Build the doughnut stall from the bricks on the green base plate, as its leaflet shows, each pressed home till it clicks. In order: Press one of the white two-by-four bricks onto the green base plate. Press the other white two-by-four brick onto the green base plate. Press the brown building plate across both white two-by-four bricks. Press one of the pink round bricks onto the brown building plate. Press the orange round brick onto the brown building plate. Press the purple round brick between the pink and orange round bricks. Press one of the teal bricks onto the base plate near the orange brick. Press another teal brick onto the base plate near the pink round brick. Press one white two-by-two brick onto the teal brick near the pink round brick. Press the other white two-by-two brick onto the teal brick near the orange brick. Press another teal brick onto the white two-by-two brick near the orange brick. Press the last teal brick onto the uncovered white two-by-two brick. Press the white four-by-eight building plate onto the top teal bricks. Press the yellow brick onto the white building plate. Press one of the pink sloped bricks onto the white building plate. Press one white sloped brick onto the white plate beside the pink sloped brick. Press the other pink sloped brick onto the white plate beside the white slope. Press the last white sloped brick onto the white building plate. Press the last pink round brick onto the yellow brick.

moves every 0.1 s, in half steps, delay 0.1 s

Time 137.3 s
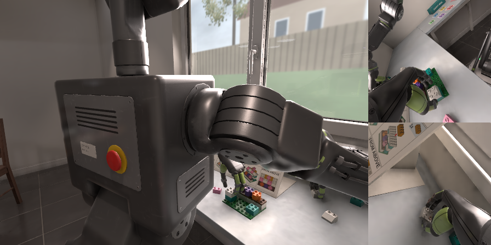C513 R626611420500600500527500596035t515522624i524572625m507572625r490540566l478539560e593551327 L541601416500600499441501581041t514481624i523425625m505425625r490459558l478459554e456543450

Rt500503500i500496500m500496500 L497488500i501501501m501501501r500500503l501501504
Rt500504500i500496500m500496500 Lr500500502l501501504
Rt500499500i500498500m500496500 Lr500500502l500500503
Rt501511498i499495499m500496499r500500499l500500499 Lr500500502
Rt502523493i499490497m499491496r500500497l501500497 Lr500500502l500500501
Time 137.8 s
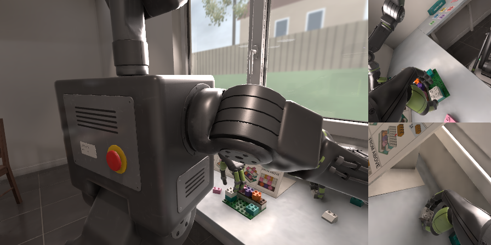C513 R626611420500600500527500596029t515524625i524568625m507568625r490540566l478539560e593551327 L540600416500600499441501581041t514481624i524425626m507426625r490460563l479461558e456542451

Rt504534488i498486495m499487494 Lr500500502
R496496498t503531488i498485495r500500497 L499496498r500500502
R496478498t503531488i498484495m499485494r500500497l501501497 L497484500
R492460496500498500500 L491468502500498500500
